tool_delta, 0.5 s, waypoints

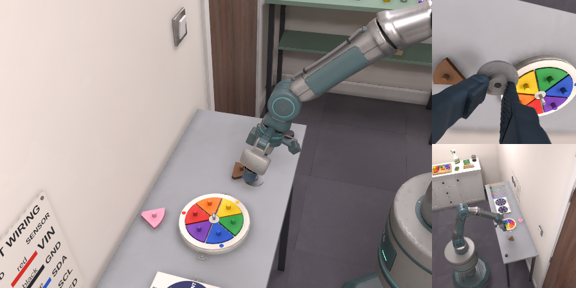R 53 812 809, -33 94 -3, -38 -16 -91, 22. Camera 910, -3 65 76, 100 4 0

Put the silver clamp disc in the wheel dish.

R452609542494504483478
